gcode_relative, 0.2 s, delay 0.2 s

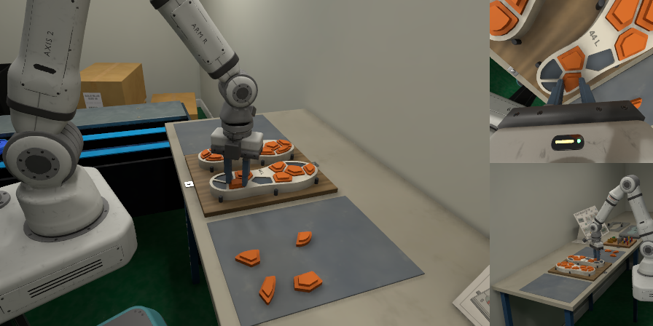R 411 -141 44, 0 0 -100, 61 -79 0, 29. Base. Camera 27 -656 456, 54 68 -50, 79 -61 2

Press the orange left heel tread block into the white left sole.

G91 G1 X-0.6 Y-1.5 Z3.7 A0.0 B0.0 C0.0 S42.8
